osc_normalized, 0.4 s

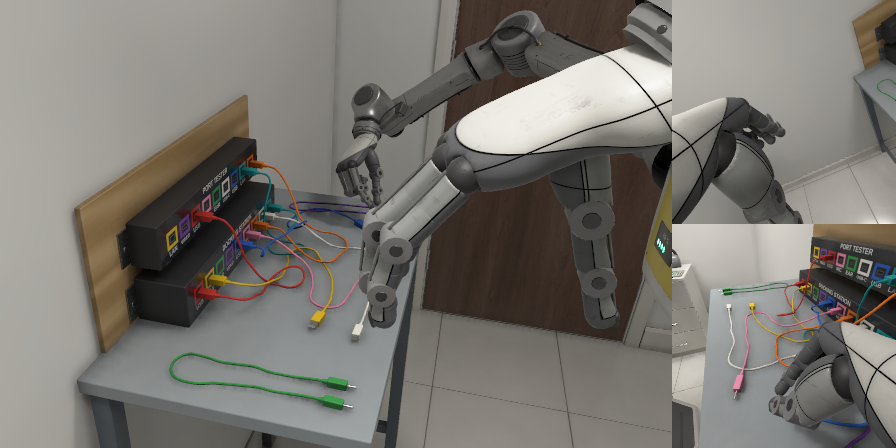R 535 -437 63, -40 40 -82, 70 71 1, 0, tips 17 41 134, 18 60 135, 7 47 81, -11 44 71. L 463 402 397, 0 0 -100, -100 0 0, 104, tips 9 10 133, 25 -112 135, 6 -113 135, -11 -113 131. Base. Camera 535 696 585, 6 -89 -46, -100 -8 4

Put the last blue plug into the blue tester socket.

[0.011, -0.007, -0.011, 0.001, 0.002, -0.025, 1.00, 0.000, 0.000, 0.000, 0.000, 0.000, 0.000, 0.000, 0.000, 0.000, 0.000, 0.000, 0.000, 0.000, 0.000, 0.000, 0.000, 0.000, 0.000, -1.00, 0.000, 0.000, 0.000, 0.000, 0.000, 0.000, 0.000, 0.000, 0.000, 0.000, 0.000, 0.000, 0.000, 0.000, 0.000]
